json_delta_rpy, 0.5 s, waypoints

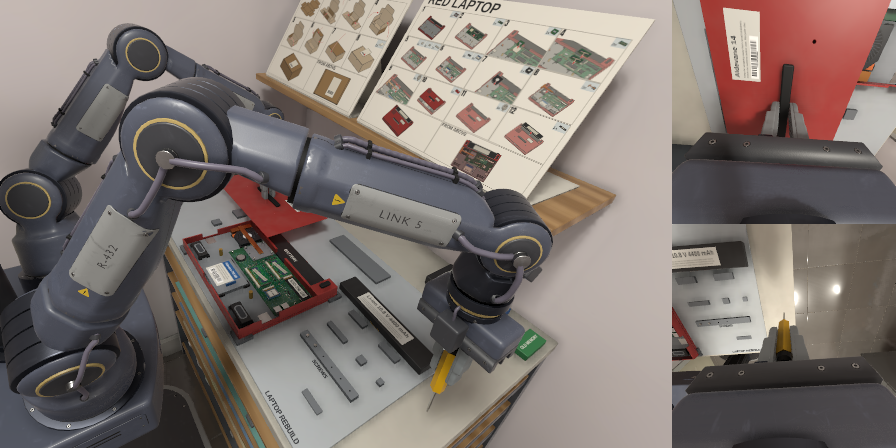R 464 -495 203, 0 0 -100, 1 -100 0, 16. L 558 209 86, 1 0 -100, -100 -1 -1, 13. Base. Camera 134 -632 620, 53 64 -55, 81 -58 10

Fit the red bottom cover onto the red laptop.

{"right": {"position": {"x": 0.1, "y": -0.4, "z": 0.0}, "grip": 0.00}, "left": {"position": {"x": -130.1, "y": -163.5, "z": 0.2}, "rotation": {"roll": -0.1, "pitch": 0.2, "yaw": -0.1}, "grip": 0.00}}
